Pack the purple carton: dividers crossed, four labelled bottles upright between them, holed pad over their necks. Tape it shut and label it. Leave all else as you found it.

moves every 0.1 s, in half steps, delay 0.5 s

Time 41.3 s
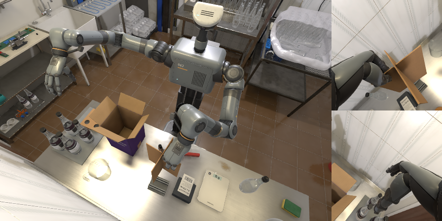C555 R383652389503598480472482406096t517487622i529606623m506607625r482607621e430650489 L511667306500600501559500581000t516462624i524448625m506448624r487450621e585684351

L422488572500530502500e466470502
L418498573500530502500e453488509
L418502573500530502500e449492513
L420502573500530502500
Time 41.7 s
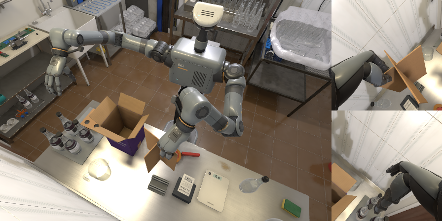C555 R383652389503598481472482406096t517487622i529606623m506607625r482607621e430650489 L505647311500600501571500570000t516462624i524448625m506448624r487450621e584665344

L422502574500530500500
L422502572500530500500
L420500573500530502500
L422500574500530502500e455474523
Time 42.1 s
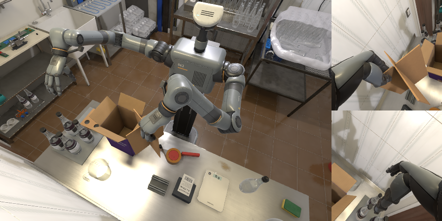C555 R383653389503598481472482406096t517487622i529606623m506607625r482607621e430650489 L488644327501600500586499552000t517462623i524448625m506448624r487450621e577657344

L420502573500530502500
L422502574500530500500
L422502574500530500500e475418523
L422504572500528502500e477410525
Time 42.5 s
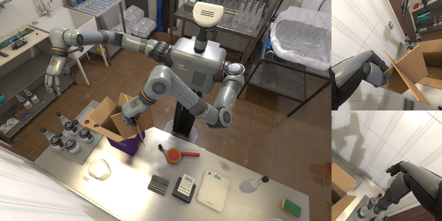C555 R383652389503598481472482406096t517487622i529606623m506607625r482607621e430650489 L470645343501600500595499531000t517462623i524447625m506448624r487450621e565654348

L434516558500524502500e464460536
L445534553502522502500
L466538528502512502500
L487534509500504502500
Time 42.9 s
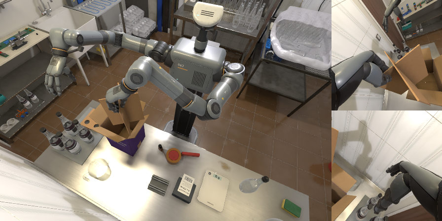C555 R383653389503598481472482406096t517487622i529606623m506607625r482607621e430650489 L452646359501600500600499508000t517462623i524447625m506448624r487450621e553648355

L500522498
Lt502482493i499513495r500504498
hold
hold
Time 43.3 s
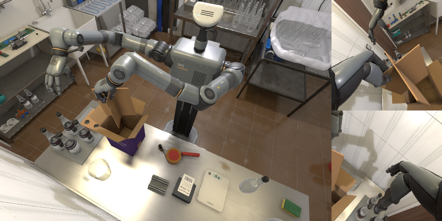C555 R383652389503598480472482406096t517487622i529606623m506607625r482607621e430650489 L439650372501600500600499490000t517462623i524447625m506447624r487450621e545637362

hold
hold
L504516500502504504500
L508532500504508508500
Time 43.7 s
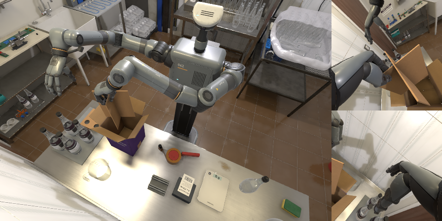C555 R383652389503598481472482406096t517487622i529606623m506607625r482607621e430650489 L438654372500600499599500490000t517462623i524447625m506448624r487450621e545639362

L508550498506510508500
L506562500504512508500
R500500500 L504574502502508504500
L502580502502504502500
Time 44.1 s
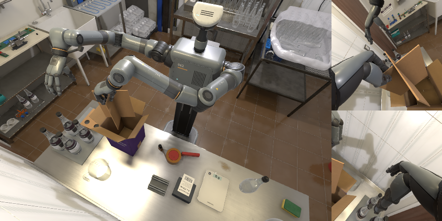C555 R383653389503598480472482406096t517487622i529606623m506607625r482607621e430650489 L438655372500600499599500489000t517462623i524447625m506448624r487450621e545639362

L500584502e514542493
L500584500500502500500
L500584500
L500584502
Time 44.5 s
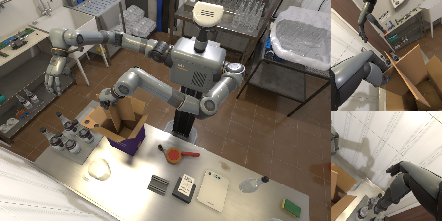C555 R383652389503598481472482406096t517487622i529606623m506607625r482607621e430650489 L439667372494600502598507482000t517462623i524447625m506448624r487450621e549649358

L500584500500502500500
L500582500
L500582502
L500584502500502500500
